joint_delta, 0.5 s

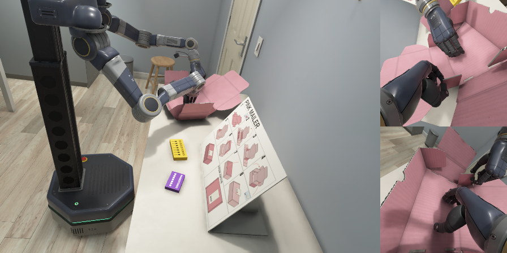R joints 32 53 -71 74 76 -69 -49, 516 -58 17, 0 -1 -100, 19 98 -1, 70, tips 15 6 124, 22 93 125, 6 89 124, -12 94 122, -27 94 108. L joints 26 66 -69 61 81 -70 -57, 597 90 68, 12 10 -99, -16 98 8, 0, tips 18 -39 105, 19 -53 108, 6 -45 63, -10 -42 56, -22 -41 51. Torso joints 554. Base. Camera 178 -1123 660, 28 78 -56, 96 -24 15

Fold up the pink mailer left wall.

R495495494481492506495506t500496500i499499500m499504501r500501500l500502500 L573459433658430533549500t502481486i505523481m500501501r500500500l501501501 T499 B500500500
